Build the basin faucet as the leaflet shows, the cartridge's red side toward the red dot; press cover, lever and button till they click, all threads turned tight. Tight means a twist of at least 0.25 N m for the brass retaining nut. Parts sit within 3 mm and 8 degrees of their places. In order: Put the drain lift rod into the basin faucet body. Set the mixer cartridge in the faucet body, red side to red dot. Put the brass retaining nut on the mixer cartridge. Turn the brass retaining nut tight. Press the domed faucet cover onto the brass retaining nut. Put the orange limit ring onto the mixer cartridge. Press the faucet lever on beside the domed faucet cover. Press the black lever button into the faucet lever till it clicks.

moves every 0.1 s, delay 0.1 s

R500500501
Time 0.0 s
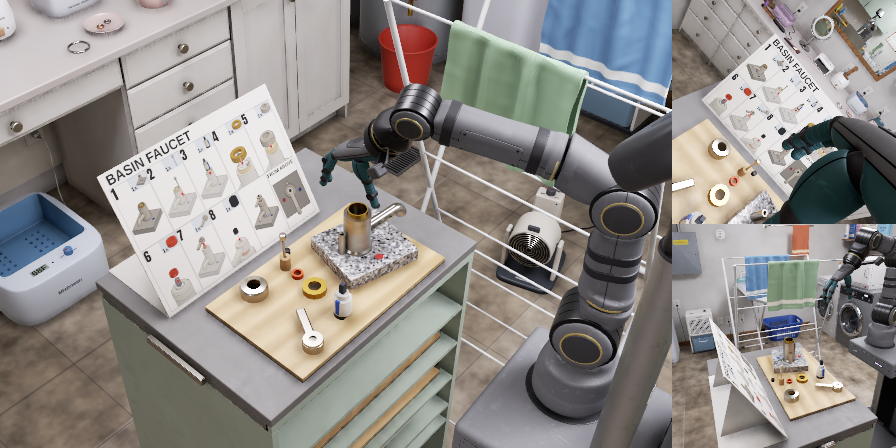C541 R507711517500600500421500562081t513490603i520589604m505590605e602683479

hold
Ri501500500
Rm501500500
Ri502500500m502500500
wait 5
B505502498
B517507494
B532514489
B542518485
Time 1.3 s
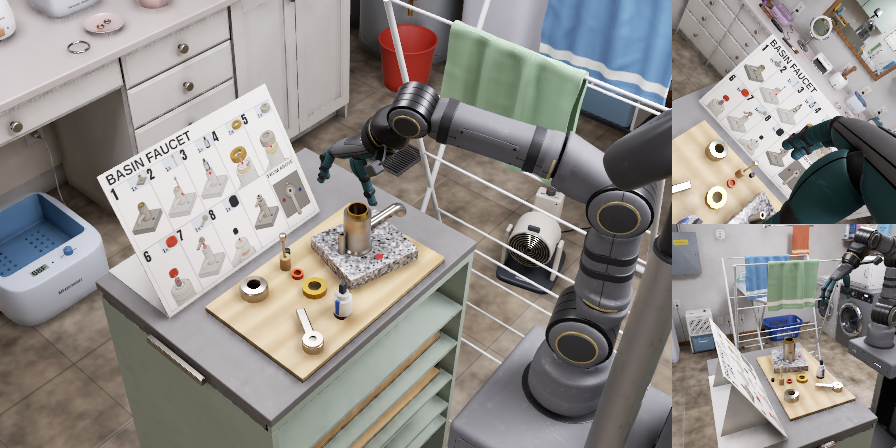C541 R503711521499600500422499563081t513490603i520589604m505590605e595683481

B543518485
B533514488
B517507494
hold
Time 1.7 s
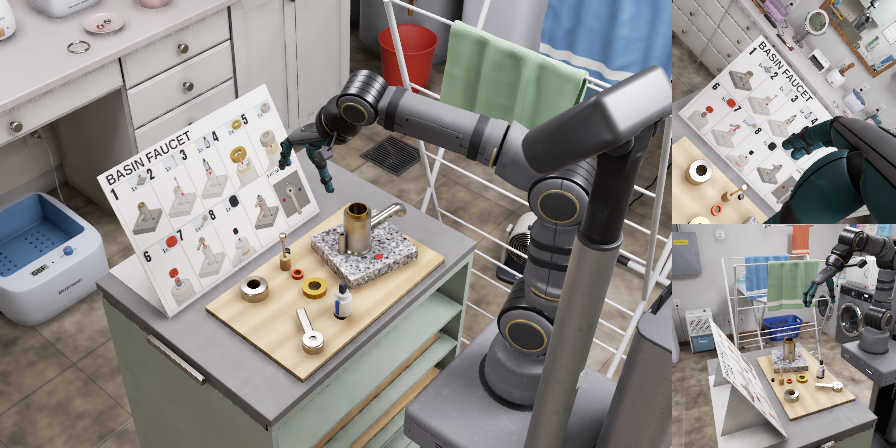C541 R489712529500600500424500566081t513490603i520589604m505590605e583683485

hold
hold
hold
hold
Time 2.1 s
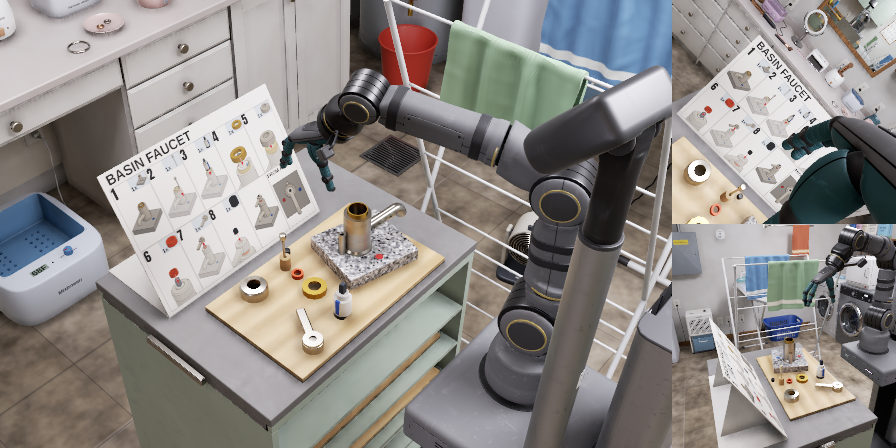C541 R490711528500600500424500566081t513490603i520589604m505590605e582683485

hold
R497510507t500502501i500495501m500498500
R494522515t500507501i500490501m500492500
R489540526500499500500t500512501i500486501m500488500
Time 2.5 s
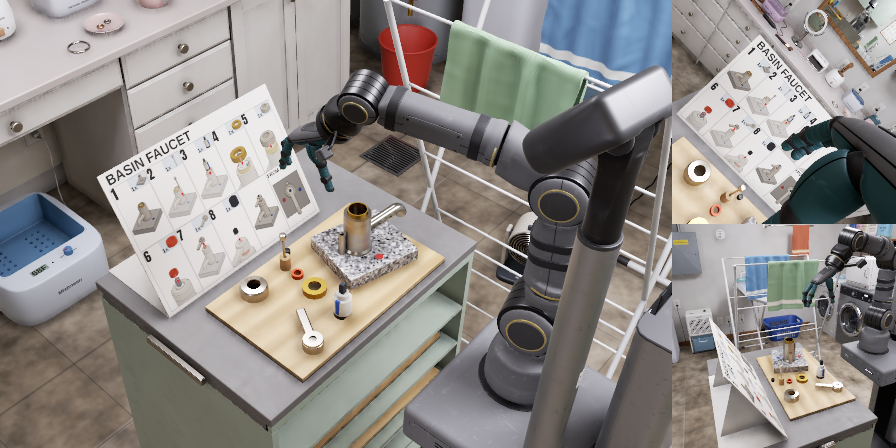C541 R489712529500600500424500566081t513490604i520586605m505589605e582683485

R485552534t500512501i500488500m500488500
R482562539i500489500m500488500
R481567542500499500500t500506499i500489500m500488500
R481569542t500503498i500489500m500488500
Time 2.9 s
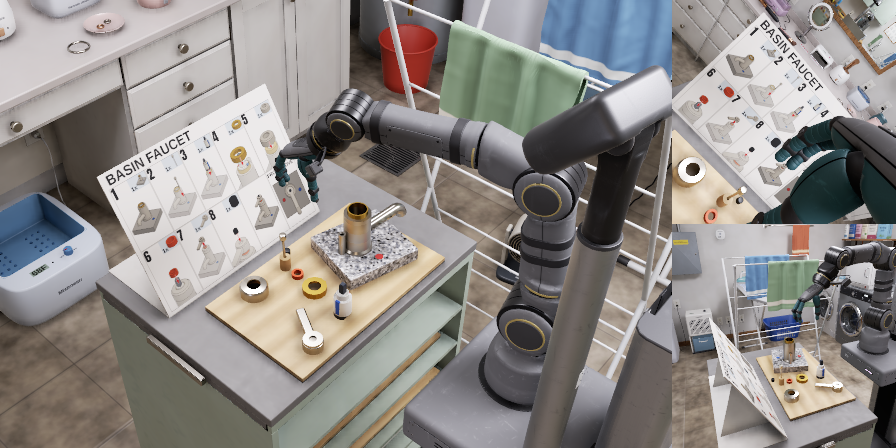C541 R485728539500600500424500565055t513504606i520570606m505573605e578683488

R482570543500499500500t500507499i500488500m500488500
R483570541500499500500t500510500i500494500m500488500
R483567539500498501500t500511500i500495500m500495500
R486559532t500511500m500496500
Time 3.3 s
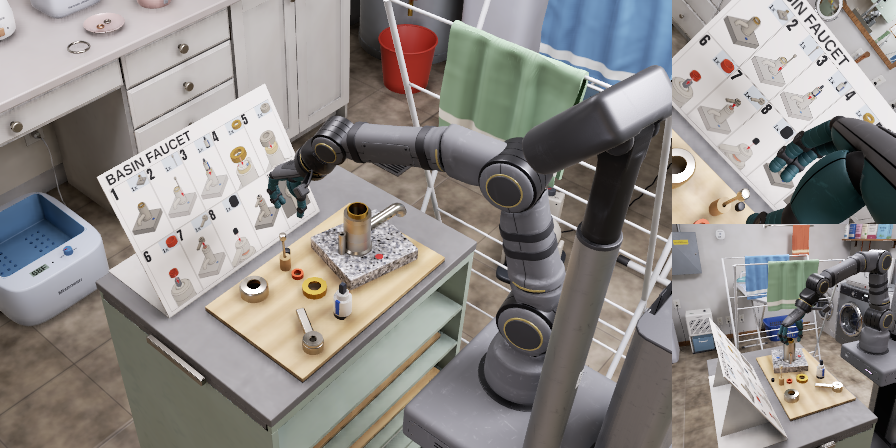C541 R479749551501600500423501564034t513512605i520559606m505559605e567686496

R490547524500499501500t500503499i500496499m500497499
R494531514t501516496i499490497m500489496
R497516507t500503500i500499500m500499500
Rt500509498i500497499m500497499
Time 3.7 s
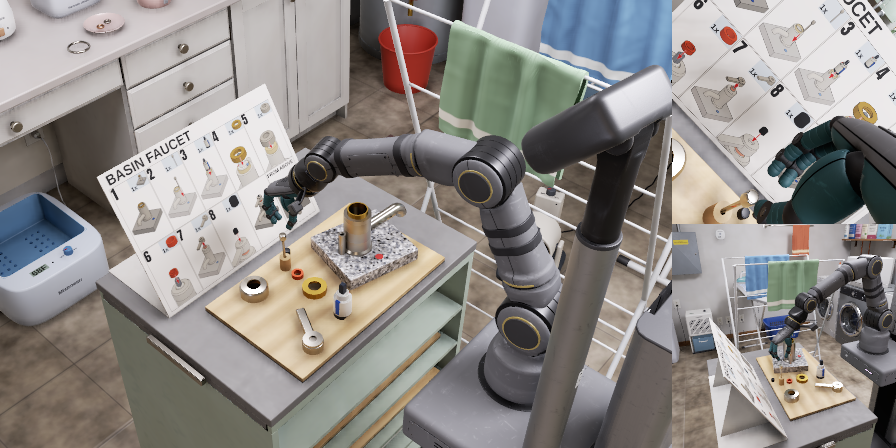C541 R475764558500600500422500563015t513524603i519551604m505552603e559690503

Rt502519493i499493497m499493497
Rt500498501i500504501m500503501
Ri501506502
hold
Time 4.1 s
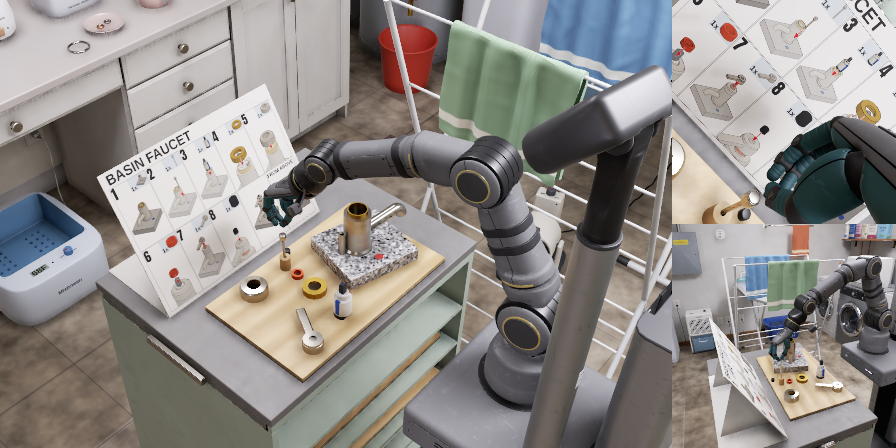C541 R475765559500600500422500563007t514532602i519551604m505551603e558690503

hold
R501499501i500501500
hold
hold
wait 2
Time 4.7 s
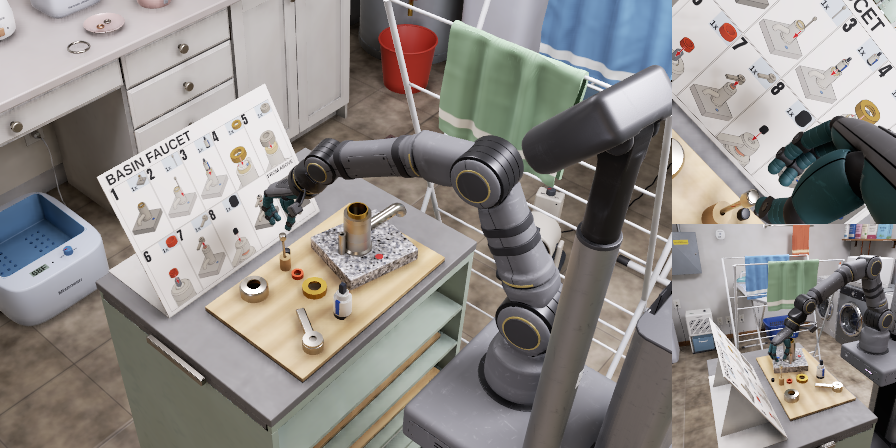C541 R475764559500600500422500563020t513523604i520556605m505556605e558690503

R501509500
R501517500
R501523500
R501522500
R501516500
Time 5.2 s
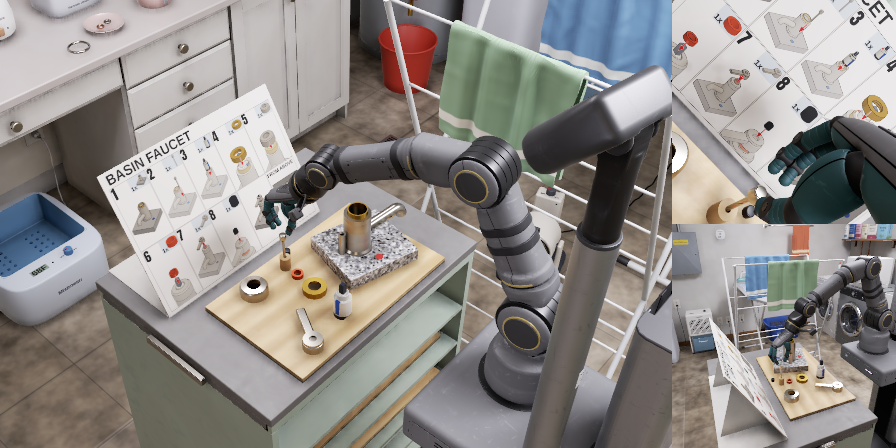C541 R475768559500600500422500563021t513523604i520556605m505556605e557691504

hold
hold
R500501501
hold
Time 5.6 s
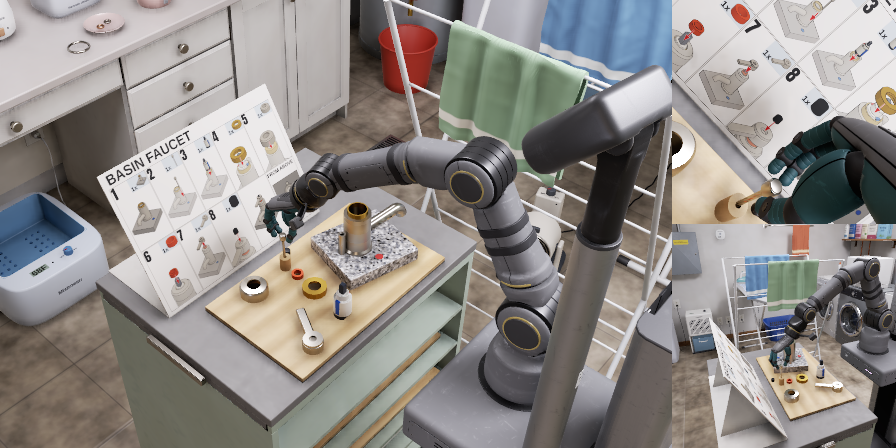C541 R475772559500600500422500563021t513523604i520556605m505556605e556692504

hold
Rt500503500i500497500m500498500
Rt500505500i500495500m500495500
Ri500495500
Rt500504500i500495500m500495500
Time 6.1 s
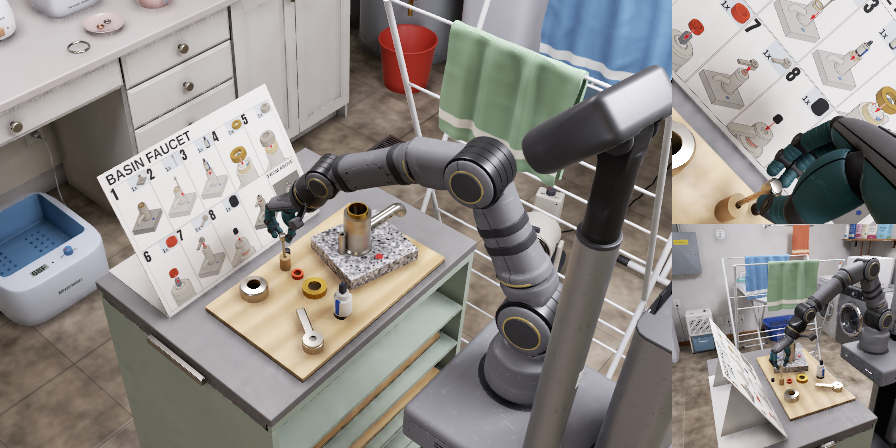C541 R475772559500600500422500563014t513526604i520553605m505553605e556692505

Rt500504500i500495500m500495500
Rt499504500i500495500m500495500
Rt499499500i500494500m500500499
Rt500504499i499498499m500499499
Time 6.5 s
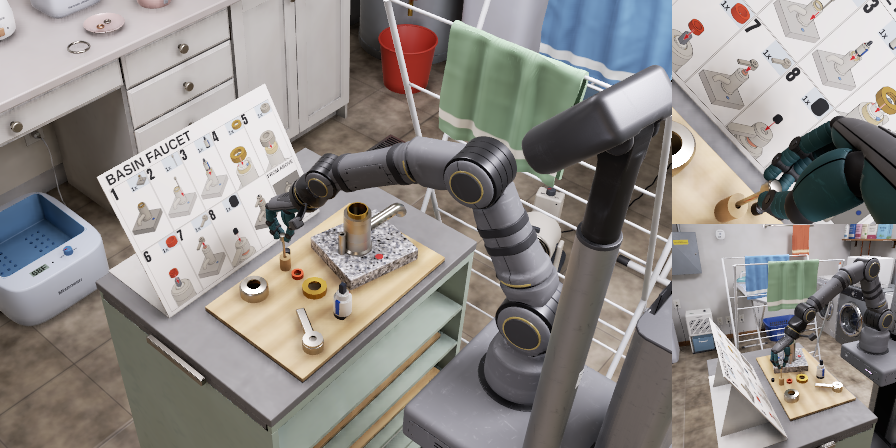C541 R475772559500600500422500563008t513528605i520548606m505549606e556692505

Rt501509497i499498498m500497498
Rt502512496i499498498m500496498
R501498501t501508498m500496499
R500487501
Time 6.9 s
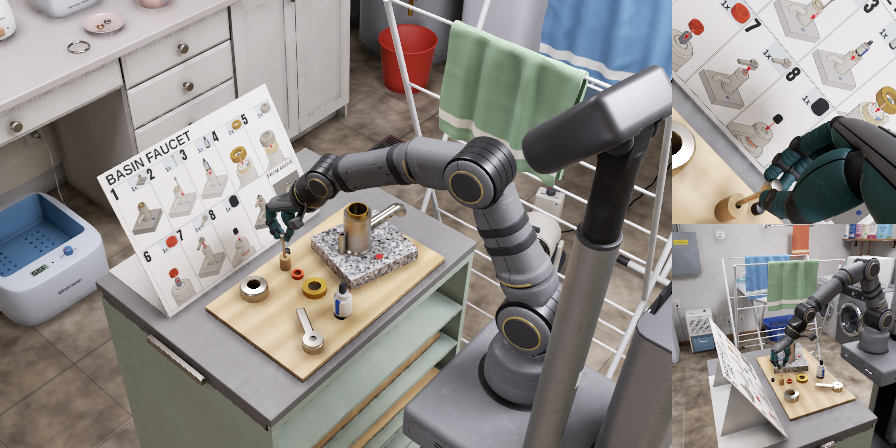C541 R475772559500600500422500563007t513530604i520548605m505549605e556692505

R501473501
R503451501500499500500
R508435501500498500500
R521425502500497500500
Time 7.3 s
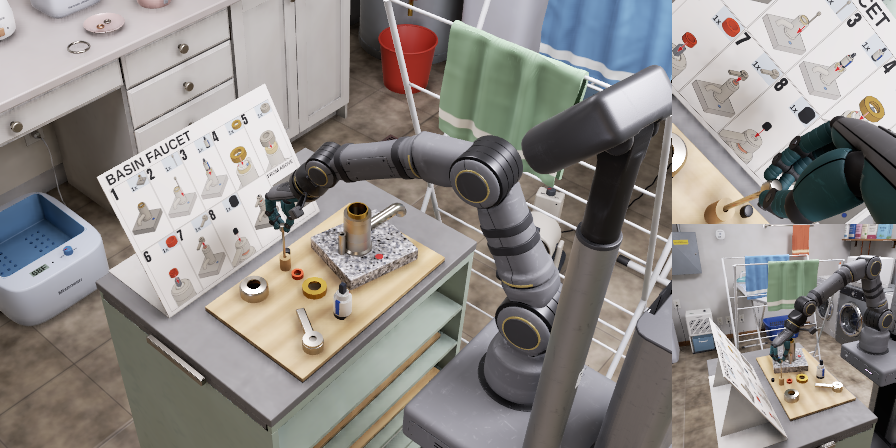C541 R476761559500600500422500563007t513529605i520548605m506549605e560689503

R537427504500496500500
R556442506t501508497
R568461508500496500500t501509497i499496499m499495498
R565485507t501510496i499495498
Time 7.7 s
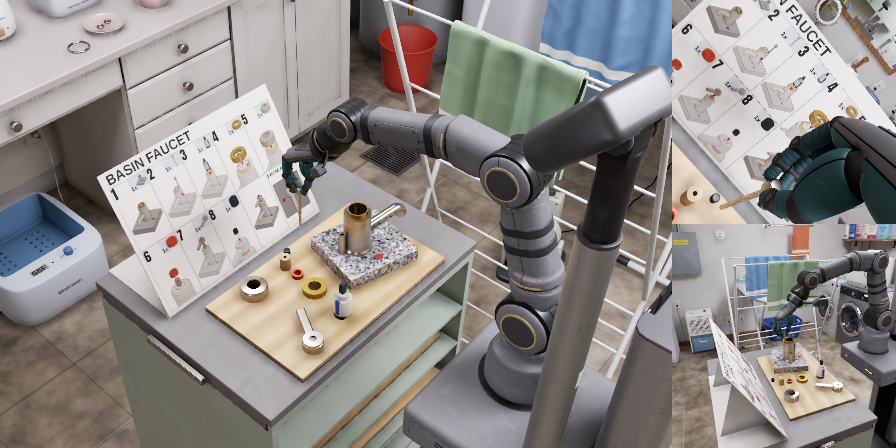C541 R490741561500600500420499560006t513530604i520548605m505549605e571685496

R553502506500497499500m500494497
R533508504t501509497
R517507503
Rt501508498i499496499m500496498
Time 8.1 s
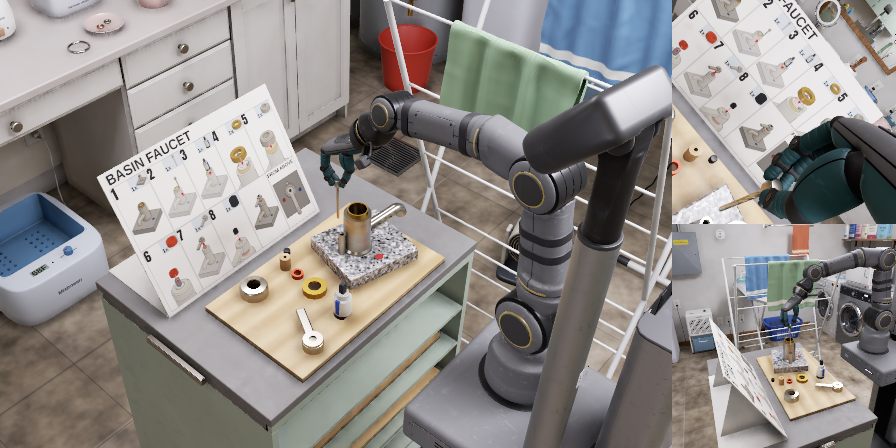C541 R503742562500600501418500558006t513530604i520548605m506548605e577684492

R502501501499500500500
hold
hold
hold
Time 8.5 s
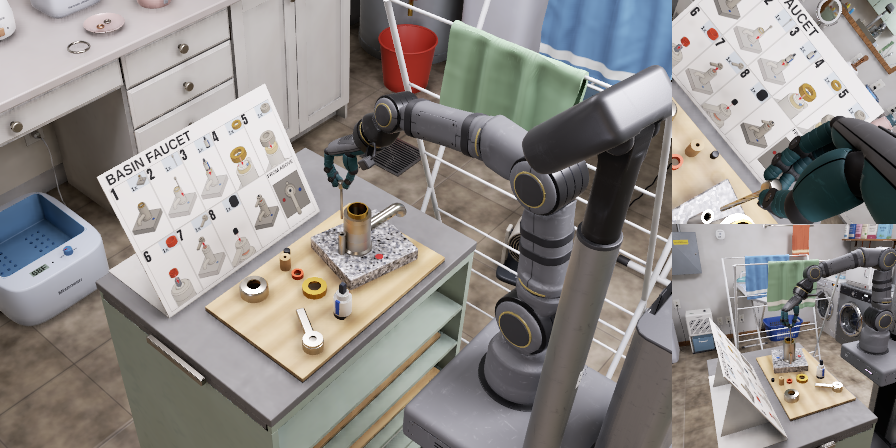C541 R504742562500600500418500558006t514529604i520548605m506549605e578683491

R500503502
R501506503500501500500
R501514503
R501520503
R500523502
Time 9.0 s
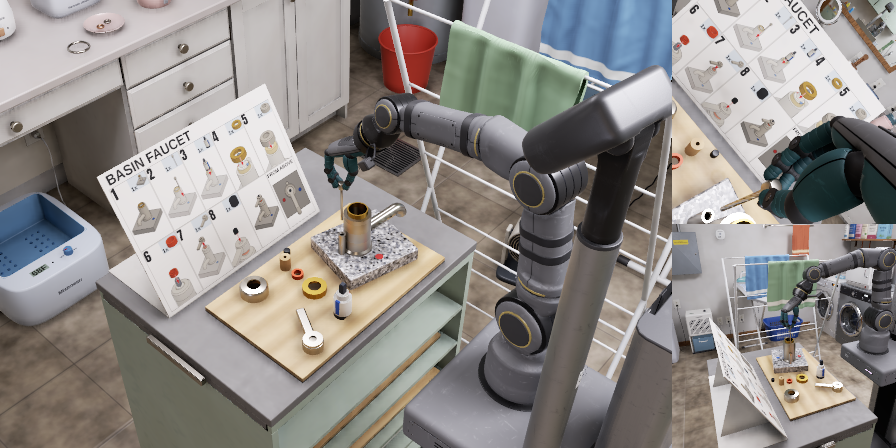C541 R504744563500600500419500558006t514529604i520548605m506549605e578684492

R500522501
R500517500
R500513500
R500510500
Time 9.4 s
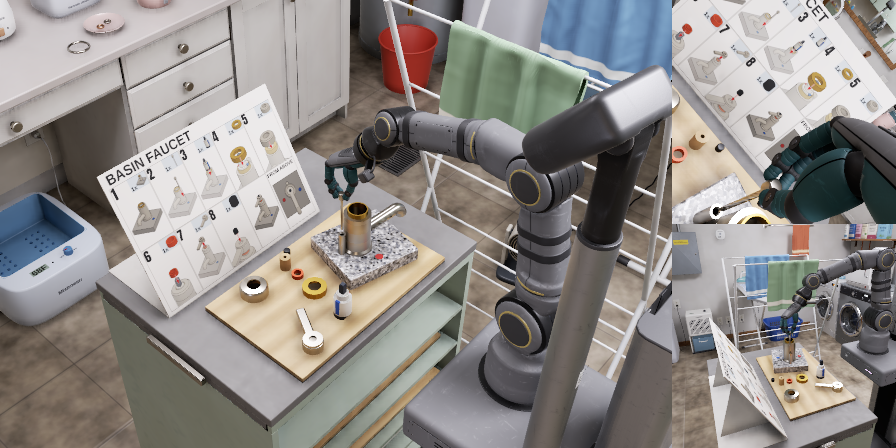C541 R504750563500600500419500558006t514529604i520548605m506549605e576684493

R500508501
hold
hold
hold
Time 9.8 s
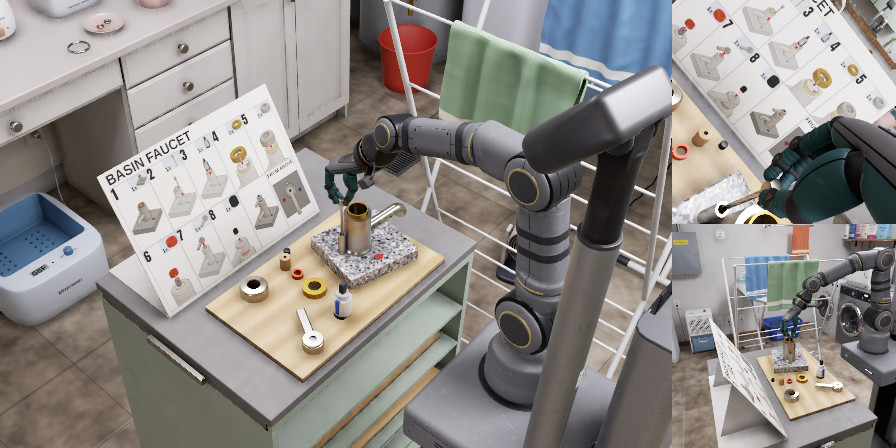C541 R504753563500600500419500558006t514529604i520548605m506549605e576684494

hold
R500503500
R500507499
R501513498
R501518498
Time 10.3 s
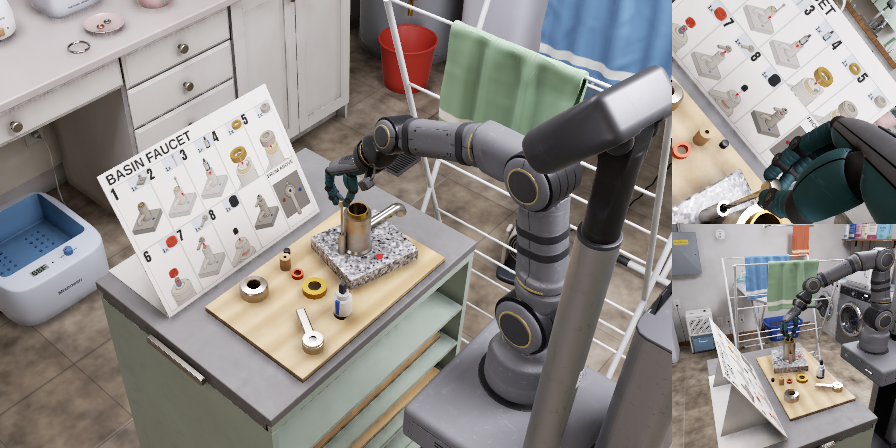C541 R504754563500600500419500558006t514529604i520548605m506549605e576684494

R501521499
R500523500
R500520501
R500517501
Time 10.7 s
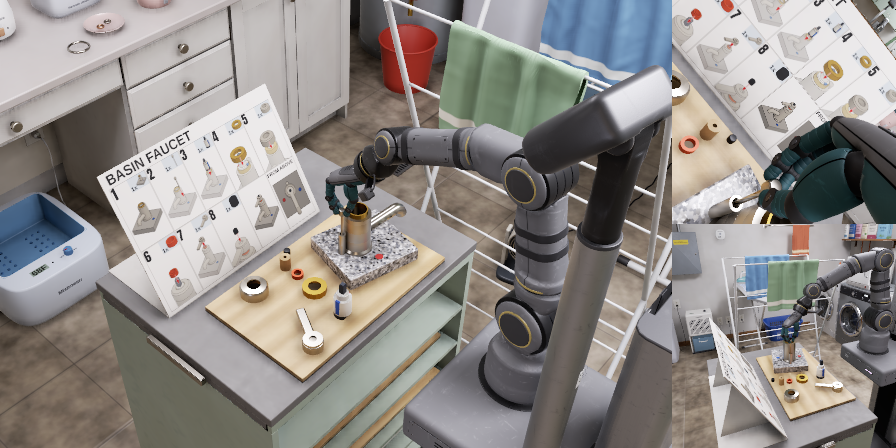C541 R504760562500600500419500558006t514529604i520548605m506549605e575684495

R500511501
hold
hold
hold
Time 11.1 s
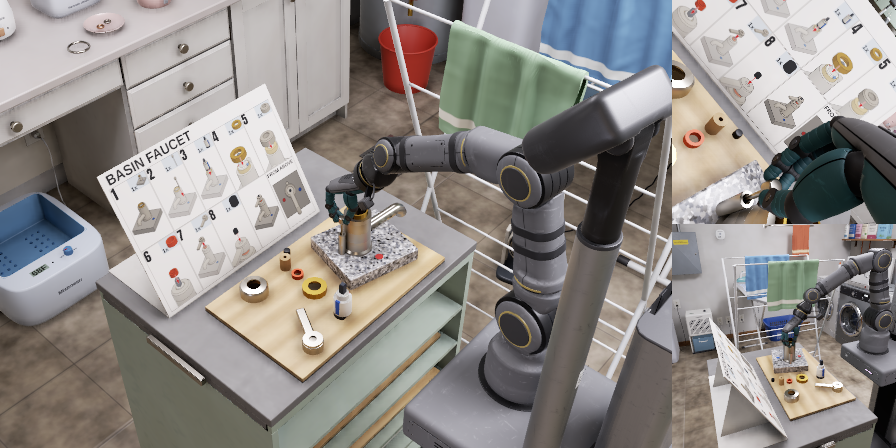C541 R504764562500600500419500558006t514529604i520548605m506549605e574684496

hold
Rt500507498i499497499m499497499
R500499500t500502500i500499500m500499500
R500498500t500499500i500501500m500501500
R500496500500499500500t500499500i500501500
R500486500500494500500t500498500i500502500m500502500
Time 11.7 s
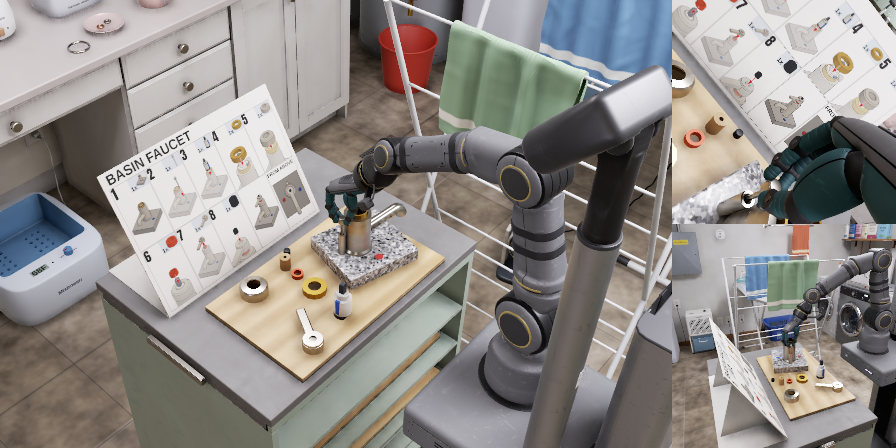C541 R504764562500600500419500558009t513528605i521549606m506550605e574684496

R500474497500487500500t500498500i500503500m500503500
R500462483500473500500t500495500i500507500m500506500
R500459466500461500500t500491500i500511500m500510500
R500477447500450500500
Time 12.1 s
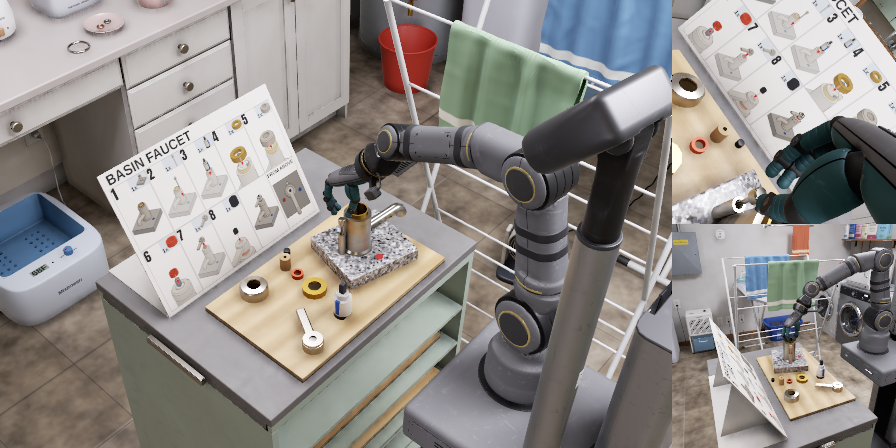C541 R504757560501600500411500545017t513524605i520554605m506554605e575684495

R500502435500445500500
R500527430499443500500
R499542434499444501500
R500545445499450501500t499499500
